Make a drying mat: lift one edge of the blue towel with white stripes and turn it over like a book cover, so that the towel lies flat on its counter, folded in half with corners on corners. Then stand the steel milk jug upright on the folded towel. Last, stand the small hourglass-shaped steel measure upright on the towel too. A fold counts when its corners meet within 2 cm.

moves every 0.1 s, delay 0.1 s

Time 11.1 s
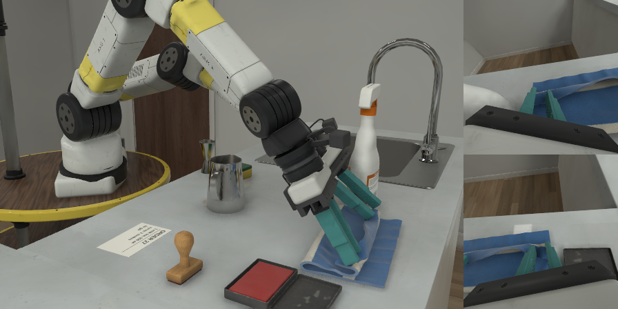C515 R549592415549585482466500406024e459485476 L572592463574563476443540428024e469526547

R499480500 L499475501500500499500
R496470502499501498500 L491465502499498501500
R493465506498504495500 L475464504497495507500
R487467513496508493500 L464468512496492511500
R481474521496510491500 L461476526496491513500
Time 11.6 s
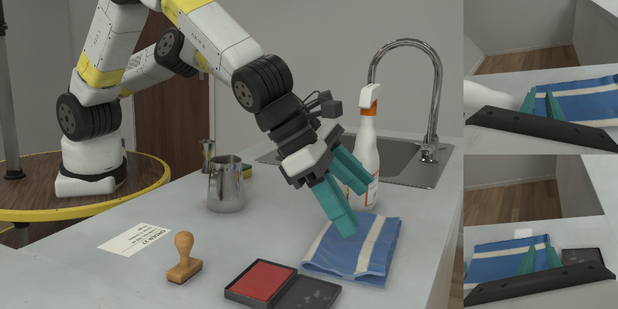C515 R546578418554581476460499409024e452475484 L564576466570568479445532423024e466513551

R478481528496511490500 L465483539496491513500e494457532
R476485530496512490500 L471487547496492512500
R476487533497512491500 L477489551497492512500
R476488535498512492500 L482490553497492511500
R477490537499512493500 L486490554497491510500
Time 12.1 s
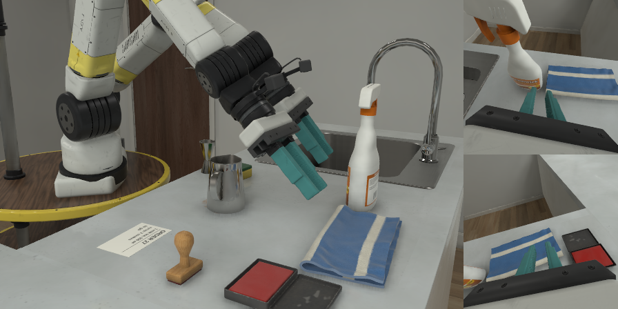C515 R534569435559568458440502420024e437463497 L550568490557580483453515413024e463491573

R477492537500512494500 L489490555498492509500
R478493534502512496540 L491490555498492508500
R480495532503512497540 L492491556498492507500
R481496531503511499540 L493491556498493506500
R481497530503510500540 L494490556499493504500
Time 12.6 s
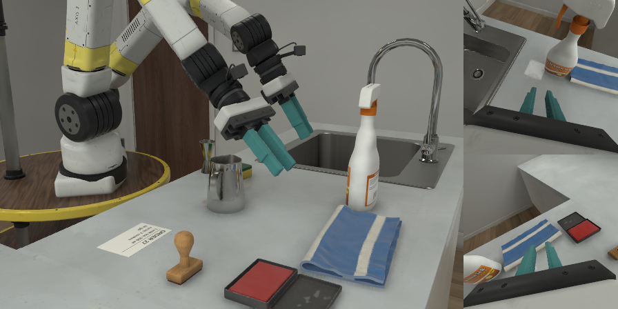C515 R523566454554566447424510435024e428458509 L546563520548587487465506407024e459479594

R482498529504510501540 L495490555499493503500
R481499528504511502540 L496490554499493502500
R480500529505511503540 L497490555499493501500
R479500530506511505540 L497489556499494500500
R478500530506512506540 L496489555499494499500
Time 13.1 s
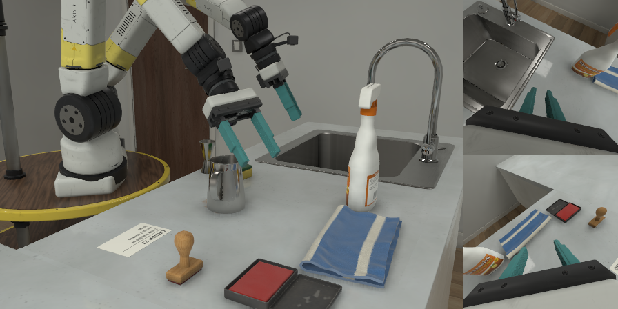C515 R514566468541571443413511451064e423456513 L544559547547588491476503403024e451473608

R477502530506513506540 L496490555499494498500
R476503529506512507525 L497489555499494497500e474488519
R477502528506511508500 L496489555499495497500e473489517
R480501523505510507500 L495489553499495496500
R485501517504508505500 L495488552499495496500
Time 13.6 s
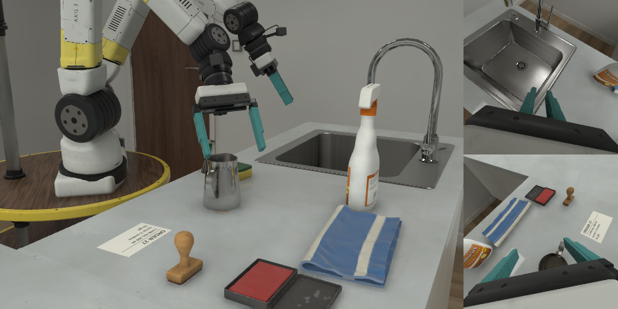C515 R501567485517582445404502474110e421456516 L543552580553584495488501401024e433464622

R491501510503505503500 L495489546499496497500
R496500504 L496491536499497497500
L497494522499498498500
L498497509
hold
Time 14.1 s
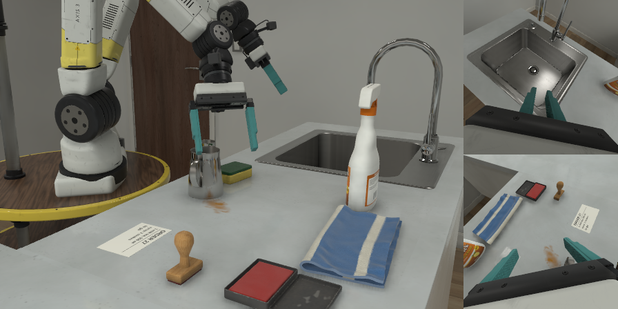C515 R498567488512583446402500478110e421456516 L542548597557582495492500400024e424462626

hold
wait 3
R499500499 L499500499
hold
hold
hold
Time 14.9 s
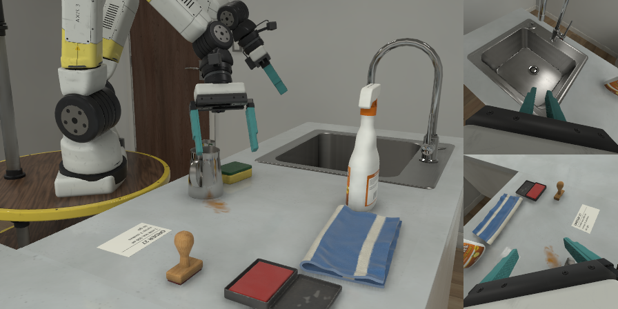C515 R499567487512583446402500478110e421456516 L542549596557582496492500400024e425462626

R491499512499503502500
R482498525498506503500
R476497536499508502500
R474497541501509500500
R478499536502508499500
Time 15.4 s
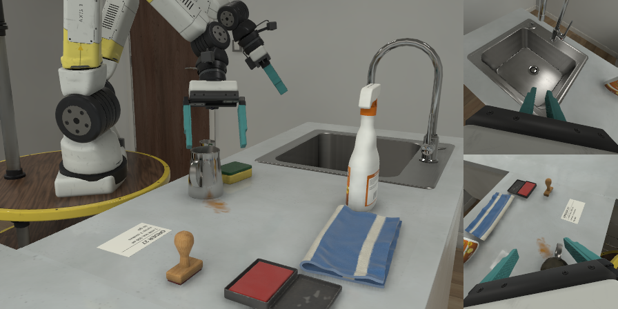C515 R491567499505583444401498487110e421456517 L542549596557582496492500400024e425462626

R484502527502506499500
R492502515
R497501504501501500500
hold
hold
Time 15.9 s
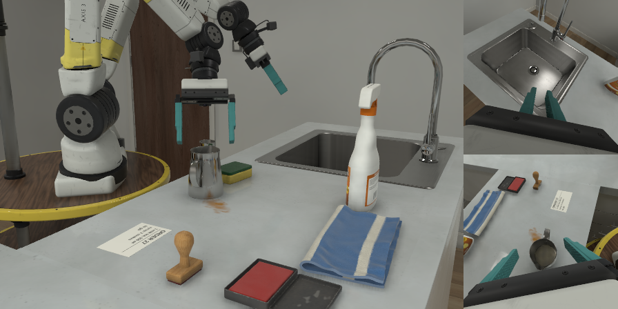C515 R486567509502584446400499495110e421455518 L542549596557582496492500400024e425462626

R498510497
R497522493500500499500
R498531493
R498533496
R499530498
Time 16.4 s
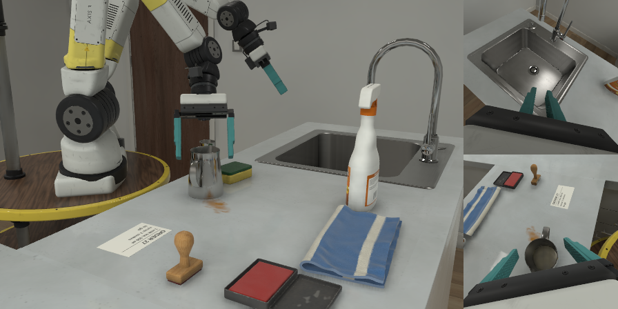C515 R485580506503584446400500495110e431457516 L542549596557582496492500400024e425462626

R499523499501500500461
R499514500
R498507500
R498503500
hold
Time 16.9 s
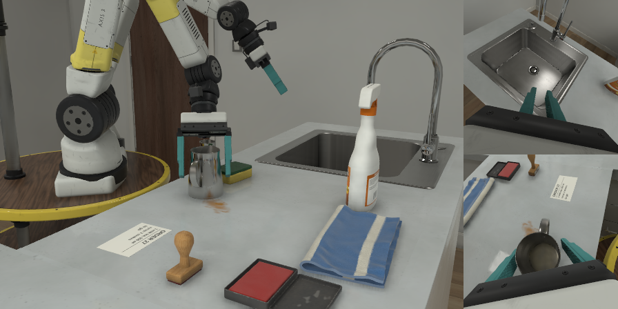C515 R485587506503584446400500495078e438459515 L542549596557582496492500400024e424462626

hold
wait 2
R502488497500498499490
R507477491500496499500
R517477479500493500500
R528484467500491500500
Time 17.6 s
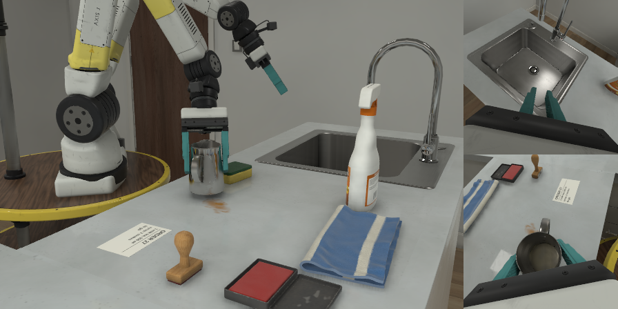C515 R486583504505584447400501492078e432457515 L542549596557582496492500400024e425462626

R533490461499490500500
R534493460499489499500
R534495460500489499500
R534496460500489499500
R534496460499489499500
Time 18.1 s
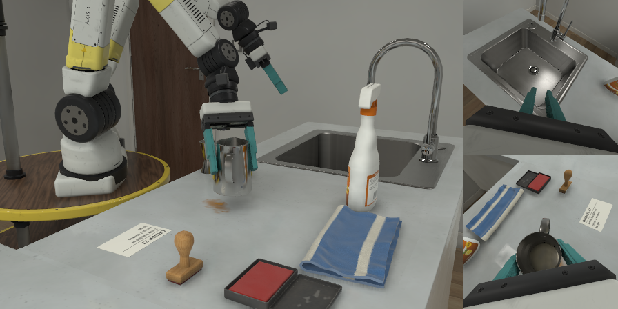C515 R504578484514585449404500473078e432458512 L542549596557582496492500400024e425462626

R534496460499489499500
R534496461499489499500
R535496461500489500500
R535496461500489500500
R534496460500489499500
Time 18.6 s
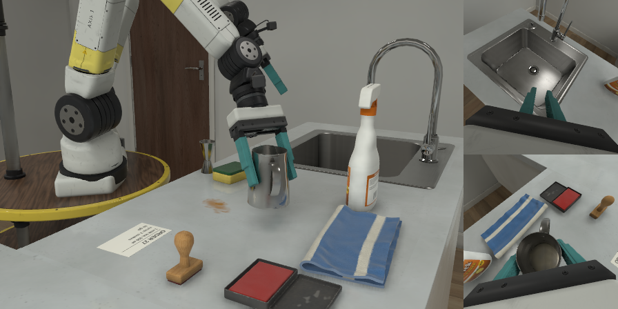C515 R525576459525585453412500452078e442463503 L542549596557582496492500400024e424462626

R533495460499489499500
R534495461499489499500
R534496462500489499500e516519470
R534498462500489499500
R532503462500490499500
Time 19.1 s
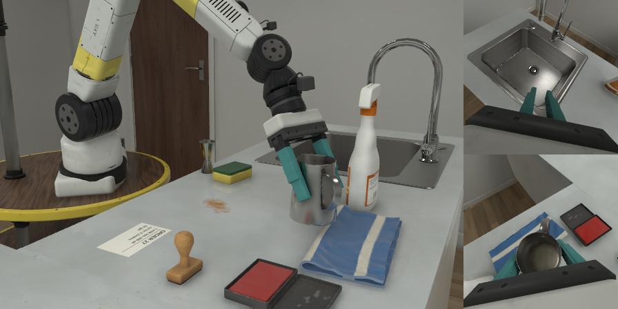C515 R542575439534585459423500437078e449469492 L542549596557582496492500400024e424462626

R530508467500490499500
R519515480500493499500
R508519493500496499500
R502516500
R500512502
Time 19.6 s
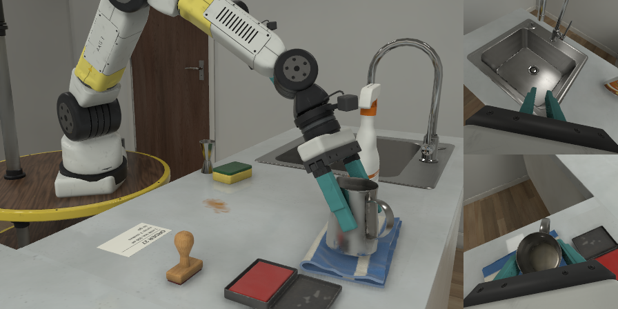C515 R555582425540584464433500426078e457482478 L542549596557582496492500400024e424462626

R499506502
hold
hold
R499500501500500500532
hold
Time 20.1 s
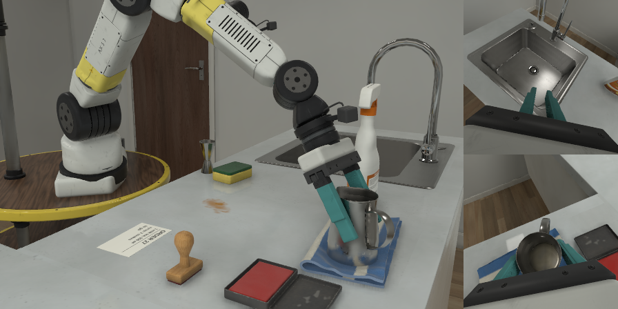C515 R555585425540584464433500426078e457482478 L542549596557582496492500400024e424462626

hold
hold
hold
hold
R497491502
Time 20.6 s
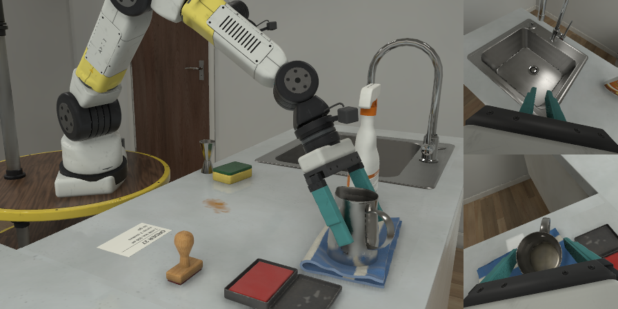C515 R555585425540584464433500426110e458482478 L542549596557582496492500400024e424462626

R494478504
R488468510
R481464517499501500500
R475470527499502501500
R468483536
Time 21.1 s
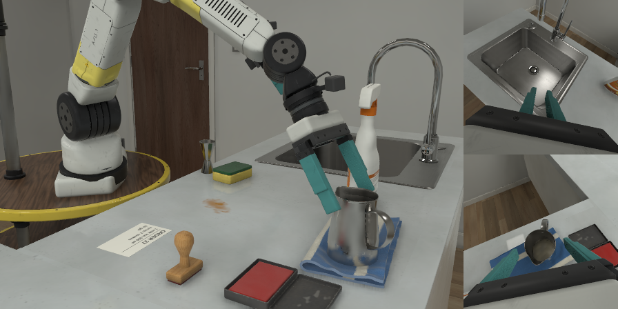C515 R548571432539584463432499427110e448472486 L542549596557582496492500400024e424462626

R466493541499502502500
R467497544499502502500
R470500546499502501500
R471501547500502501500
R472501548500502502462
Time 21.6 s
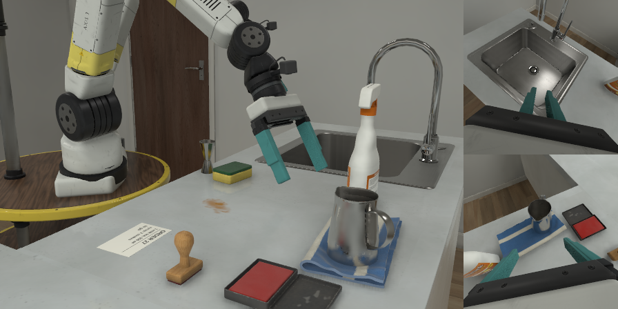C515 R531569456536584460430497429110e436461503 L542549596557582496492500400024e425462626

R473501548500502502500
R475502549500502501500
R476502550
R476502550500501501500
R476502550500501501500
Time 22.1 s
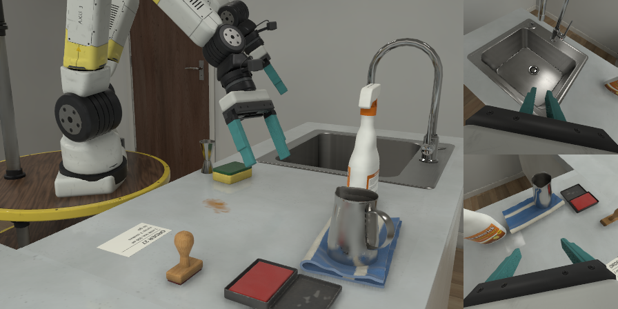C515 R519570481534584458428495431086e428457511 L542549596557582496492500400024e425462626

R477502550
R478501550501501500500
R478501551
R477502551
R477502551502500500500
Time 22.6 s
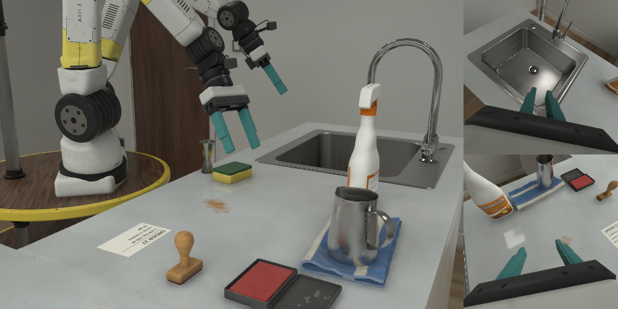C515 R505571511534584458427496432072e420455518 L542549596557582496492500400024e425462626

R477501551
R477500551502500500500
R477501551502500500500
R476501550502500500500
R476501548502500500500
